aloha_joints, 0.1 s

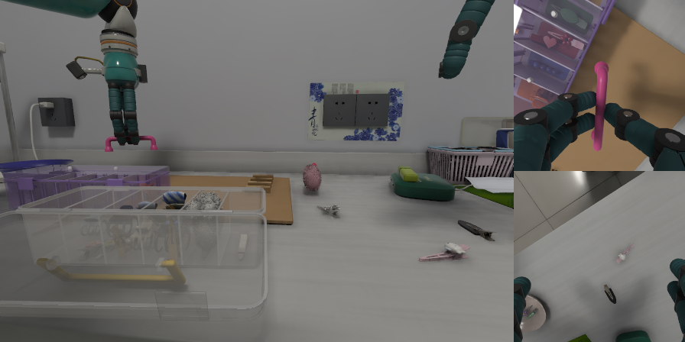R joints 137 52 -71 105 112 -98 -4, 438 -33 942, 0 0 -100, 0 100 0, 126, tips 0 -75 146, 12 74 147, -12 74 147. L joints 138 119 -101 100 -78 92 64, 422 531 868, 2 0 -100, 58 82 1, 4, tips 0 12 145, 12 -9 147, -12 -10 147. Torso joints 305. Base. Head 34 10. Camera 163 53 884, 81 56 -17, 56 -83 0
[2.401, 2.071, -1.763, 1.745, -1.358, 1.611, 1.112, 0.03, 0.000, 0.012, 0.145, 0.012, -0.009, 0.147, -0.012, -0.010, 0.147, 2.394, 0.908, -1.246, 1.834, 1.961, -1.706, -0.067, 1.00, 0.000, -0.075, 0.146, 0.012, 0.074, 0.147, -0.012, 0.074, 0.147, 0.305, 0.000, 0.000, 0.000, 0.599, 0.174]

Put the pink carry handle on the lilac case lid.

[2.495, 2.244, -1.787, 1.953, -1.391, 1.696, 0.919, 0.00, 0.000, 0.003, 0.142, 0.012, -0.002, 0.144, -0.012, -0.003, 0.144, 2.392, 0.907, -1.247, 1.835, 1.959, -1.705, -0.067, 1.00, 0.000, -0.075, 0.146, 0.012, 0.074, 0.147, -0.012, 0.074, 0.147, 0.306, 0.000, 0.000, 0.000, 0.599, 0.174]
